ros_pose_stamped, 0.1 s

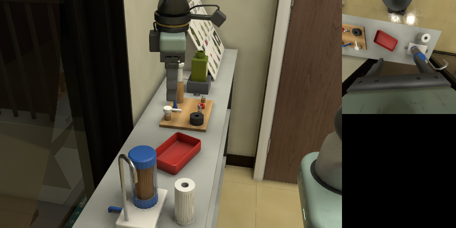R 468 129 266, 3 -4 -100, -24 97 -4, 87. Camera 317 754 559, 21 -84 -49, -97 -23 -1
pose: {position: {x: 0.4679, y: 0.1289, z: 0.2661}, orientation: {x: -0.120, y: 0.992, z: -0.020, w: 0.015}}
gripper: {position: 0.0870}

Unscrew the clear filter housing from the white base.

pose: {position: {x: 0.4768, y: 0.1524, z: 0.2581}, orientation: {x: 0.098, y: 0.995, z: -0.009, w: 0.013}}
gripper: {position: 0.0830}
